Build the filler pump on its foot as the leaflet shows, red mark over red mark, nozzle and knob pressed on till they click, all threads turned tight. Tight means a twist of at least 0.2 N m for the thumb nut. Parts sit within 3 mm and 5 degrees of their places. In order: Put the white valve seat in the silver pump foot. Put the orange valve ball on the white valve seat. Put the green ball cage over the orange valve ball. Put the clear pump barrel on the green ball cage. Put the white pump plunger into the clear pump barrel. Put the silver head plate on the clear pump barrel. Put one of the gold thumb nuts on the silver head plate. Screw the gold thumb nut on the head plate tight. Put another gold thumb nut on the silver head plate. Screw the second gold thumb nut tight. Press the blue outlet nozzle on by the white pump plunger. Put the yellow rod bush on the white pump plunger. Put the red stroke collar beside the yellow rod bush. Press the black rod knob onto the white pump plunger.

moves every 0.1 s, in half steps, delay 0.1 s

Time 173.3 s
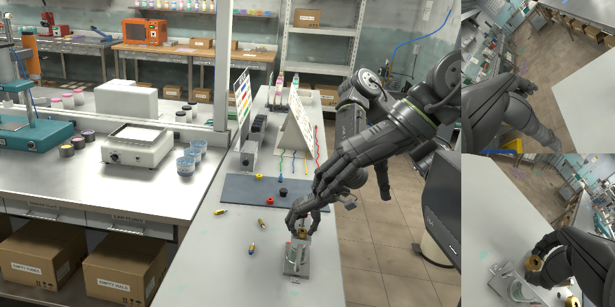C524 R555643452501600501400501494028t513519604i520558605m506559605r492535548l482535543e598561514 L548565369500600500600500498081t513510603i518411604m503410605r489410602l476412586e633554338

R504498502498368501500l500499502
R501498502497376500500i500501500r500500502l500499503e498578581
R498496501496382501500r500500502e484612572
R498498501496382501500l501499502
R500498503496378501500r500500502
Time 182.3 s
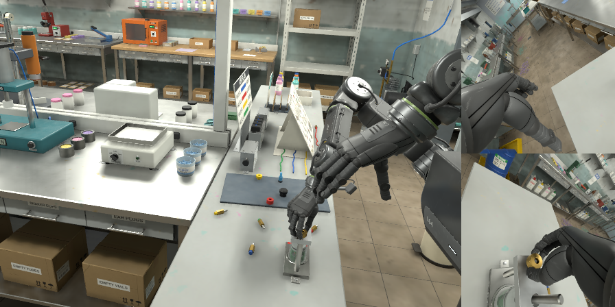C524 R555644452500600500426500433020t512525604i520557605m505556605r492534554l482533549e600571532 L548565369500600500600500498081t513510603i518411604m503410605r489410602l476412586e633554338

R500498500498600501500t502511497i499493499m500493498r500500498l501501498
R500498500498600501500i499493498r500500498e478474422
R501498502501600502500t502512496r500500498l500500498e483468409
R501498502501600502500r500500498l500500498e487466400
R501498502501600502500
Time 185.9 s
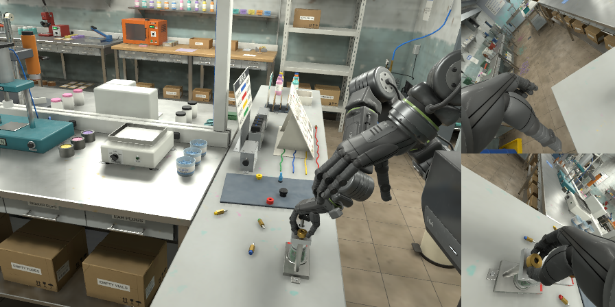C524 R556643451500600500418500557017t513526603i521556605m505555605r491534554l482533549e599555495 L549565368500600500600500498081t513510603i518411604m503410605r489410602l476412586e633554338

R504498502500512500500r500500498l501500498
R503498500500526500500i497486496r500500498
R503498500500534500500t503527488i497484495m500486494r500500498l500500498
R503498500500538500500t504525489i497485495r500500498l500500498
R503498503498536501500t505527488r500500498
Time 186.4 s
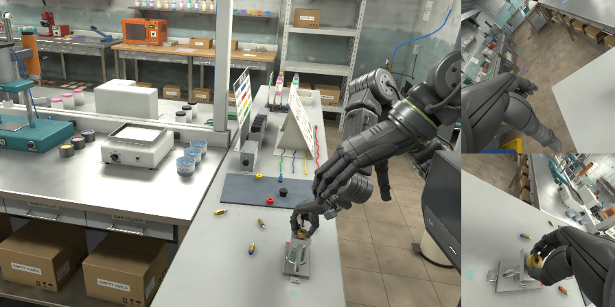C524 R555643451500600501427500568016t511527603i521555605m504555605r492533551l482533546e598556493 L548565368500600500600500498081t513510603i518411604m503410605r489410602l476412586e633554338

R504498502498532501500t507530485i496483494m500483492r500500498l500501498
R504498502500522500500t509533483i496482493m500481491r500501498
hold
Ri496481492l500501499
Rr500501499
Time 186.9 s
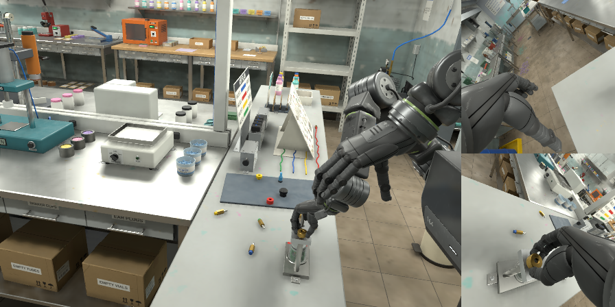C524 R556643451500600501440500580015t509527603i523555605m505555605r492534549l482534544e597558489 L549565368500600500600500498081t513510603i518411604m503410605r489410602l476412586e633554338

hold
Rt510532483r500501499l500501499
Rt510530485i494483493m499483492
Rt510523490i494486495m499487494r500501499
R502498499t510527487i494484494m499485493
Rt511530485i494482493m499483492
Rt511533482i495480492m499482491
hold
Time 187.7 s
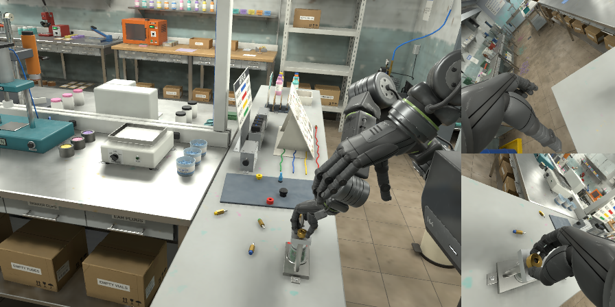C524 R556643451500600501440500580016t511527603i522555605m505555605r492536547l482535543e597558489 L549565368500600500600500498081t513510603i518411604m503410605r489410602l476412586e633554338

hold
Ri496478491
R502498499498504501500
R502498499498514501500
R502498499500522500500i499478491m501485493
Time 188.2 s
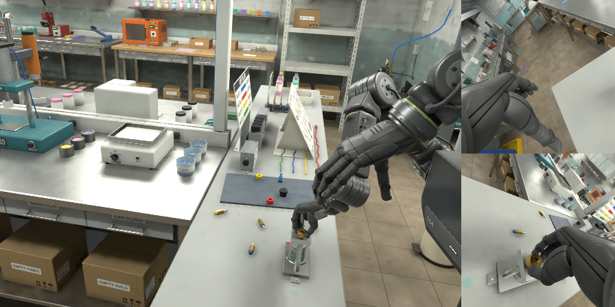C524 R556643451500600500441500581015t512527603i518557605m503553604r492536547l482535543e597558489 L549565368500600500600500498081t513510603i518411604m503410605r489410602l476412586e633554338

R500498497500526500500
R500498497500526500500
R499498498498526501500e499504480
R499498498500526500500e504500473
R499498498500526500500
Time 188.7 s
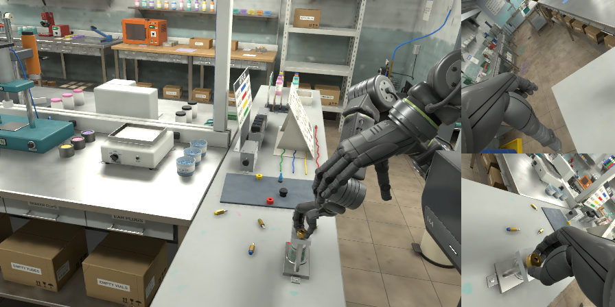C524 R556643451500600500455500589015t511527603i517557605m503553604r492536547l482535543e596559486 L549565369500600500600500498081t513510603i518411604m503410605r489410602l476412586e633554338

R500498497500520500500e504500476
hold
R502498499498506501500
hold
hold
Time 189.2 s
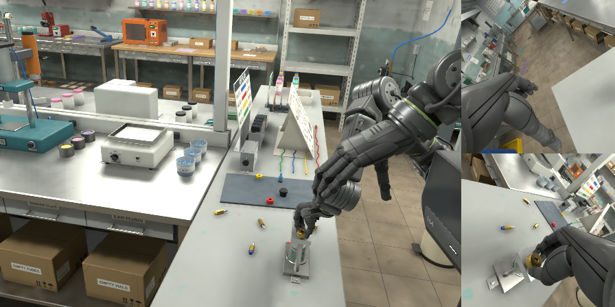C524 R556643451500600500467500594015t510527603i517557605m503553604r492536547l482535543e597559482 L549565368500600500600500498081t513510603i518411604m503410605r489410602l476412586e633554338

hold
R500498500500492500500
R500498500500484500500e494504518
R502498499500478500500e490506526
R500498500500478500500
R500498500500484500500t509532483m501486493e492506519
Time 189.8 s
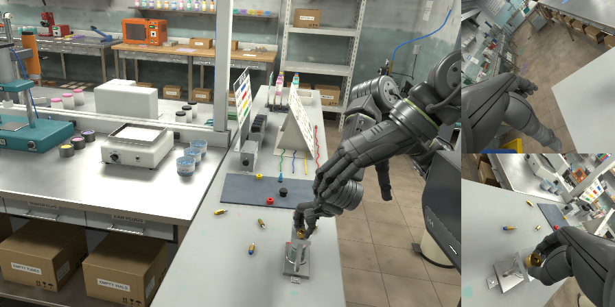C524 R556643451500600500460500591015t512527603i517557605m503553604r492536547l482535543e597559484 L549565368500600500600500498081t513510603i518411604m503410605r489410602l476412586e633554338

hold
hold
hold
R500498497498484501500t505526488i500482494m501490495
R500498497498464501500t502509498i500494499m500496499e512484511
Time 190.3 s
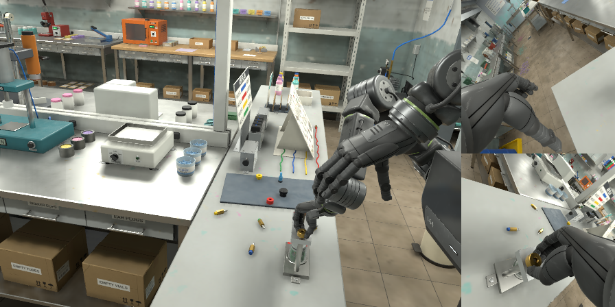C524 R556643451500600501453500588015t513527604i517557605m503552604r492536547l482535543e596559487 L549565368500600500600500498081t513510603i518411604m503410605r489410602l476412586e633554338

R500498500498434501500t500499500i500501500m500501500
R500498500500418500500
R502498499500434500500t499499500e513486541
R502498499500464500500t499499500i500500499m500500499
R503498500t499495500i499504500m500503500
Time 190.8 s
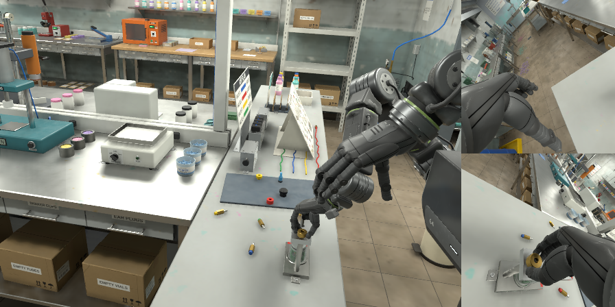C524 R556643451500600500421500561020t514525604i517560606m503555605r492536547l482535543e599556494 L549565368500600500600500498081t513510603i518411604m503410605r489410602l476412586e633554338

R503498500500496500500t499492500i501506500m501506500r500498502l500499501
Ri502505500m501507500r500498505l501498504
Rt500496500i503501500m502506500r500499504l500499503
Rt500499500i502498500m502501500r500500503l501499505
R503500503t500503500m502498500r500500505l500499505
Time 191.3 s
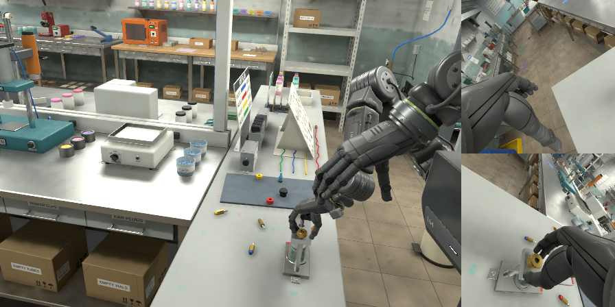C524 R556643451500600500417500556034t512517604i519565605m504562605r492534551l482534545e599555495 L549565368500600500600500498081t513510603i518411604m503410605r489410602l476412586e633554338

Rt500508500i501493500m501491500 L503498503
Rt500510500i500489500m500490500
Rt501508499i500495499m499497499r500500501l501500500
Rt502518494i499492497m499492496r500500498l501500498
Rt504529486i498486494m499486493
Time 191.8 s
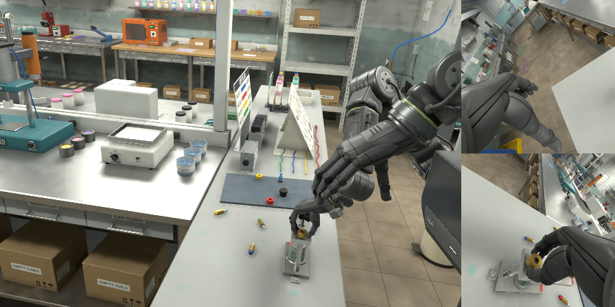C524 R556643451500600500417500556021t513525604i520558606m505557606r492534556l482533550e599555495 L548565368500600500600500498081t513510603i518411604m503410605r489410602l476412586e633554338

R503498500500502500500t504531484i498484494m499484493r500500497l501500498
R501498502500514500500t504531483i498480493m500481492l500500498
R501498502498526501500t504531484r500500498
R500498500498536501500r500500498l500500498
R500498497500538500500t505531483r500500498
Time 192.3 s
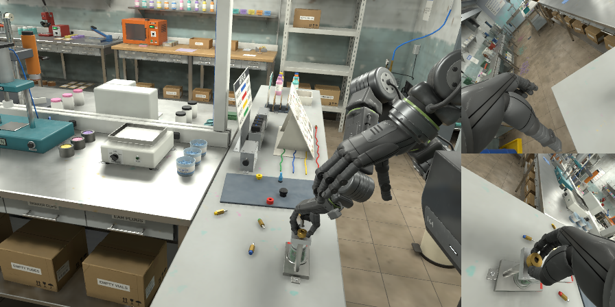C524 R556643451500600500422500562016t512528603i522557605m506556604r492534552l482533547e599556493 L549565368500600500600500498081t513510603i518411604m503410605r489410602l476412586e633554338

R500498497500536500500
R502498499500530500500t508532483i495483494r500500498l500501498
R502498499498520501500
Rt511531483m497482492r500500498
R503498500500504500500
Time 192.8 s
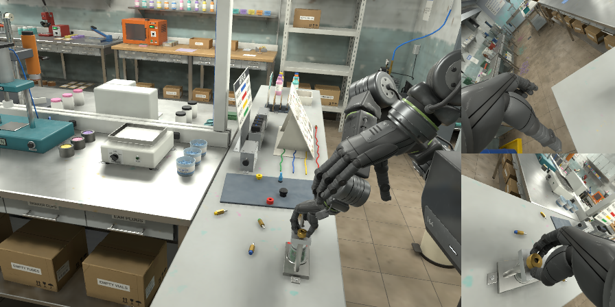C524 R556643451500600500439500579015t507528603i522555604m507557605r492534550l482533545e597557489 L548565368500600500600500498081t513510603i518411604m503410605r489410602l476412586e633554338

Rt513532483r500501499l500501499
hold
R501498502500502500500t514531483i495482493
R501498502498510501500r499501499l500501499
R501498502498518501500
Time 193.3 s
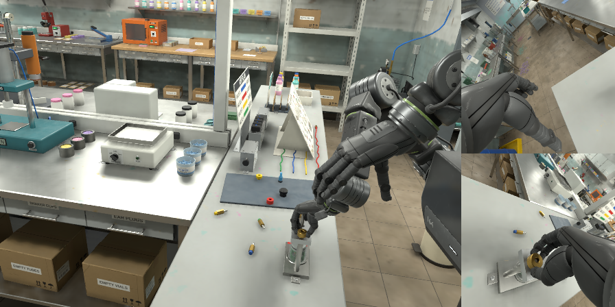C524 R556643451500600501440499580015t507528603i521555605m504556605r492534548l482535543e597558489 L548565368500600500600500498081t513510603i518411604m503410605r489410602l476412586e633554338

R504498502500524500500
R504498502500526500500
R504498502500526500500
R504498502500526500500e499504480
R504498502500526500500e504500473
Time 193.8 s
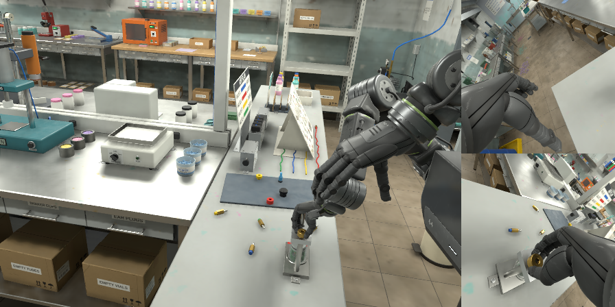C524 R555643451500600500453500588016t511528603i519556605m504556605r491535547l482535543e596559486 L548565368500600500600500498081t513510603i518411604m503410605r489410602l476412586e633554338

R504498502500524500500e506498472
R504498502500518500500
hold
Rt513532481r500501499
hold
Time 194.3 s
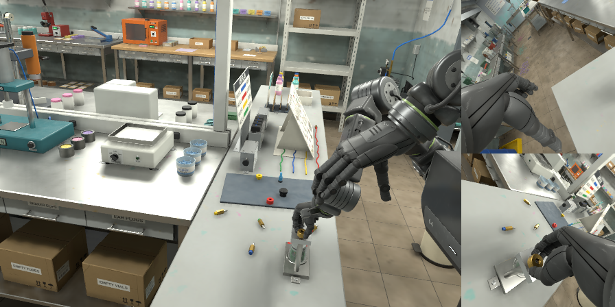C524 R555643451500600500466500594016t510528603i519556605m504557605r491535547l482535543e597559482 L548565368500600500600500498081t513510603i518411604m503410605r489410602l476412586e633554338

hold
R505496503t507518493i499491497m500490496
Rt499500500i500499500m500499500r500499500
R505494503t499499500i500501500m500501500
Rt500499500i499502500m500501500
R504492502t500499500i499502500m500502500e505496496
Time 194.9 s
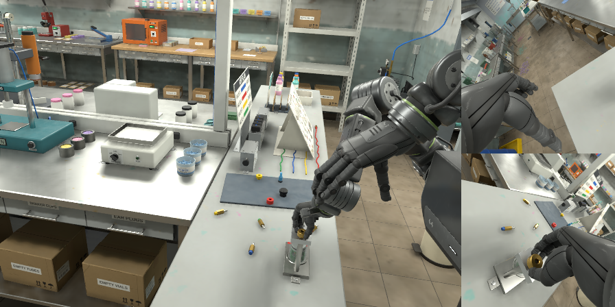C524 R555643451500600501467499594019t510526603i520557605m505558605r491535547l482535543e597558482 L548565368500600500600500498081t513510603i518411604m503410605r489410602l476412586e633554338

R504486502t500498500i499502500m500503500e509492495
R503464503500498500500t501491500i500506500m500506500r500499503l500499503e522478498
R503440510500494500500t502492501i500507500m500503500e533464509
R508420532500474500500i501504500r500499506l501498505
R514420556500450500500t502498501i501500500m501499500l500499503
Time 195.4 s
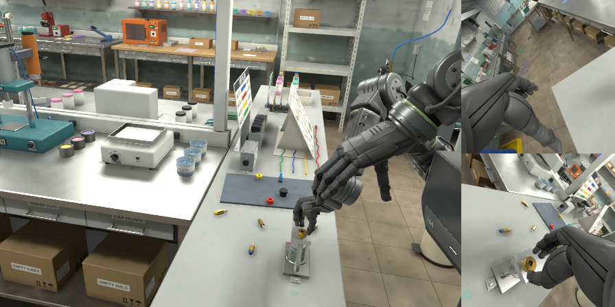C524 R555638451500600500466500594032t510519604i519564605m505563605r492534549l482534545e601555482 L548565368500600500600500498081t513510603i518411604m503410605r489410602l476412586e633554338

R518448586500426500500i501497500l500500502
R522486603500414500500t501500500i500497500r500500502l500500501e540480658
R520528602500416500500r500500502l500500501e527508658
R521552586500424500500l500500501e507540649
R516562559502444499500r500500502l500500501e492550612
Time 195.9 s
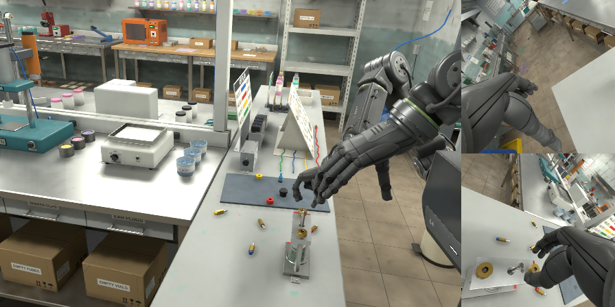C524 R559629469499600500424499565033t512517605i520562605m506562605r492534554l482533548e611547510 L549565368500600500600500498081t513510603i518411604m503410605r489410602l476412586e633554338

R512560537500464500500r500500501e480552578
R507552518500482500500l501499501e473548543
R505542506e472538520
R503526500
hold
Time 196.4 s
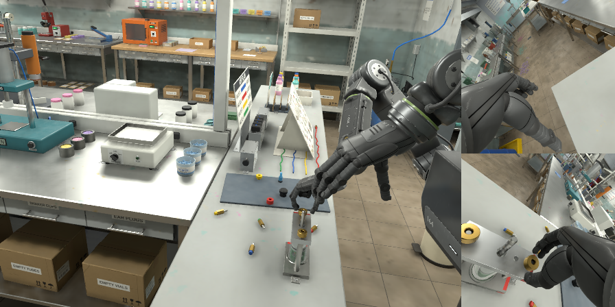C524 R561641477500600500409500541033t512517604i520562605m506562605r492534555l482533549e607557527 L548565368500600500600500498081t513510603i518411604m503410605r489410602l476412586e633554338

hold
hold
Rt500503500i500498500m500497500
Rt500508500i500492500m500491500
Rt501503500i500497500m500498500
Rt501515496i499494498m499493497r500500498l500500499
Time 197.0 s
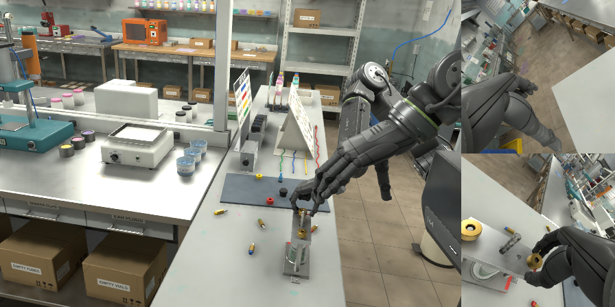C524 R561643477500600500409500541031t512518604i520561605m506561605r492534555l482533550e606558527 L549565368500600500600500498081t513510603i518411604m503410605r489410602l476412586e633554338

Rt503525490i498488496m499488494l500500498
Rt504533483i498483494m499483492r500500497
R504498502500502500500t504530485l501500498
R501498502500514500500t503530485i498481494m500482492r500500498l501501498
R501498502500526500500r500500498
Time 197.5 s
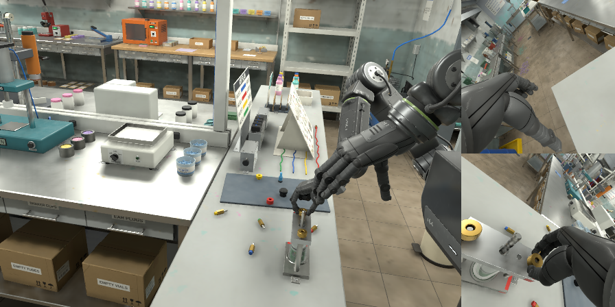C524 R561643477500600500409500541017t514528603i520557604m504557604r492533553l482533548e606558527 L548565368500600500600500498081t513510603i518411604m503410605r489410602l476412586e633554338

R501498502500536500500r500500498l500500498
R503498500500536500500t503531484m499483493r500500498l500500498
R503498500500536500500e488494466
R503498500500532500500t506531484r500500498l500501498e493488462
R504498502500522500500
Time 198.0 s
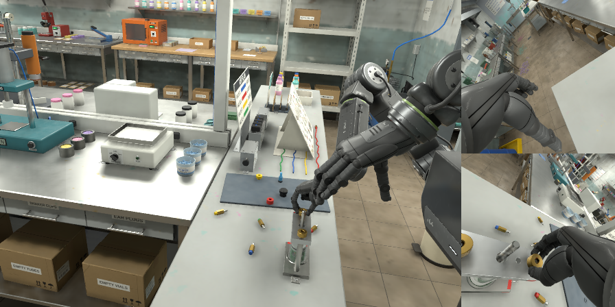C524 R560643477500600500420500559016t511527603i520555605m505556605r492533550l482533545e604558521 L548565368500600500600500498081t513510603i518411604m503410605r489410602l476412586e633554338

hold
Rt509530484m500482492r500501499l500501499
hold
hold
R504498502500508500500
R504498502500518500500t509531484r500501499e500488474
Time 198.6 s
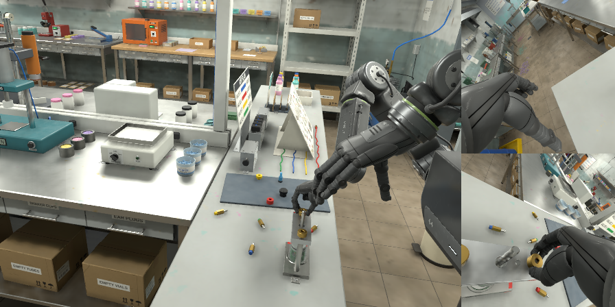C524 R560643477500600500427500569016t510528603i521555605m506557605r492534548l482535543e603556517 L548565368500600500600500498081t513510603i518411604m503410605r489410602l476412586e633554338

R504498502500524500500e503480459
R504498502500526500500
R504498502500526500500t511531483m498481491r499501499
R504498502500526500500e498494468
R504498502500524500500
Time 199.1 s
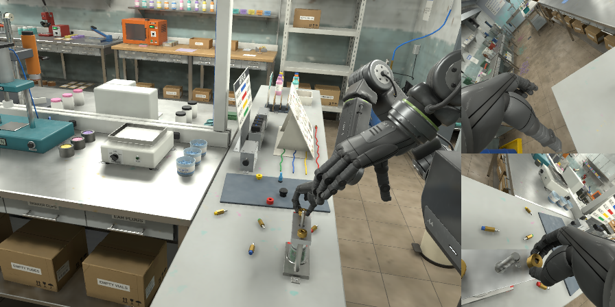C524 R560643477500600500438500578016t509528603i521555605m506557605r492535547l482535543e603554511 L548565368500600500600500498081t513510603i518411604m503410605r489410602l476412586e633554338

R504498502500524500500
hold
hold
Rt512531483i496482493
hold
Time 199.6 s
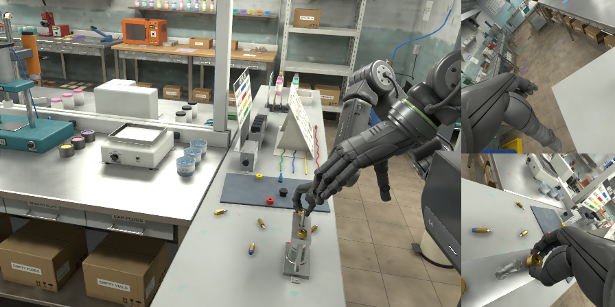C524 R560643476500600501451499587016t510528603i521555605m506557605r491536547l482535543e603553507 L548565368500600500600500498081t513510603i518411604m503410605r489410602l476412586e633554338

hold
R504498502500486500500t507517494i498491497m499490496
R505498503500468500500t499500500i501500500m500499500e511494517
R505498503500448500500t499499500i500501500m500501500
R505500503499432498500t499499500i500501500m501502500
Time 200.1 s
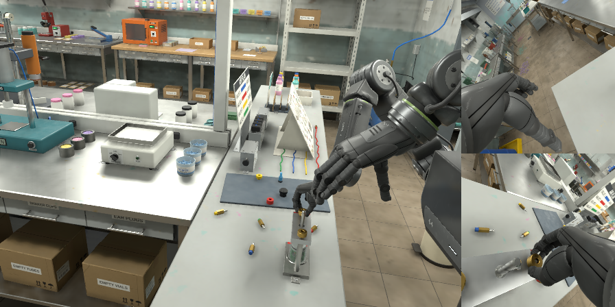C524 R560643476500600501444499583017t511527603i521556605m505557605r491536547l482535543e604553508 L548565368500600500600500498081t513510603i518411604m503410605r489410602l476412586e633554338

R505500503499422498500t499499500i499502500m500502500e518512573
R503500503500424500500i499500500e510532595
R503498503498448501500t500493500i500503500m500504500r500500501l500500501
R501498502498474501500t501493501i499504500r500499503l500499503
Rt502494501m500502500r500498506
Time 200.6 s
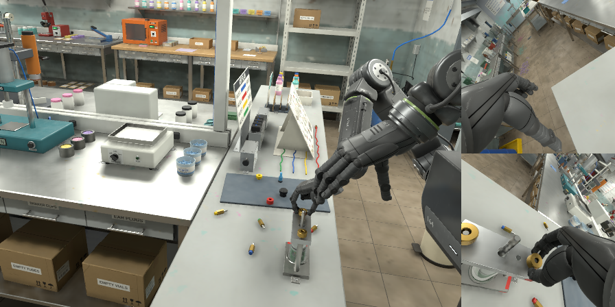C524 R561643477500600500411500545023t510524603i521559605m505560605r491536547l482535543e607556523 L549565368500600500600500498081t513510603i518411604m503410605r489410602l476412586e633554338

Rt502502501i499497500m500497500r500498508l501498506
R503500500t501505500i499490500m500490500
Ri500489500m500489500
Rt500505500i500497500m500498500
Ri500501499m500502499l500500501
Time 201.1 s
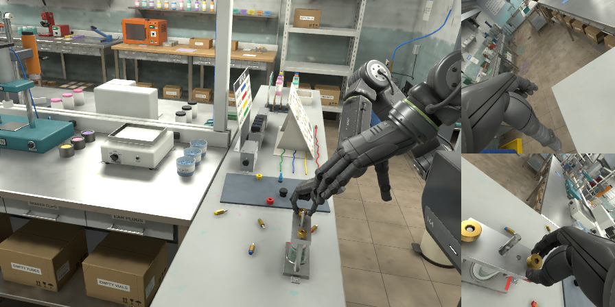C524 R560643477500600500409500541022t512523604i520557606m506557606r491533556l482533549e607557525 L548565368500600500600500498081t513510603i518411604m503410605r489410602l476412586e633554338

Rt500499500i499497499m500497499
Rt501512496i498488497m499489497r500501498l500500499
Rt503525489i497481495m499482494r500500497l501500498
R503500500500502500500t505533483i497478492m499479490
R506498501500514500500t505534482i497479492r500500498l501500498
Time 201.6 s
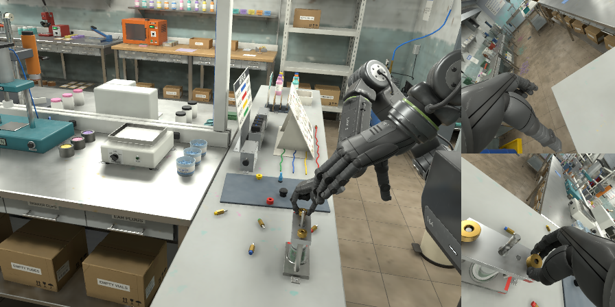C524 R560643477500600500409500542017t512526604i520555606m505555606r491534554l482533549e607557525 L548565368500600500600500498081t513510603i518411604m503410605r489410602l476412586e633554338

R504498499500526500500r500500498l501500498
R503498497500534500500r500500498
R503498497500538500500m497480490r500500498l500500498
R504498499500536500500t507530484i495481492m497480490r500500498l500500498
R504498502500532500500t508527487i496483494m499482492r500500498
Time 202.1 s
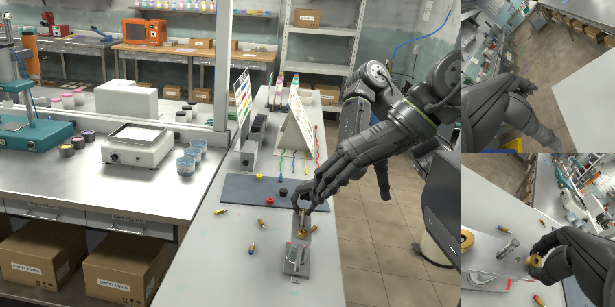C524 R560643477500600500416500555016t510527604i522554605m507556606r492533552l483533547e605556521 L548565368500600500600500498081t513510603i518411604m503410605r489410602l476412586e633554338

R504498502500522500500t509525488m504487494r500500498l500501498
Rt509524489r500501498
Rt509523490i494484494m501487494
Rt508520492i494485494m500488495l500501499
Rt508518493r500501499
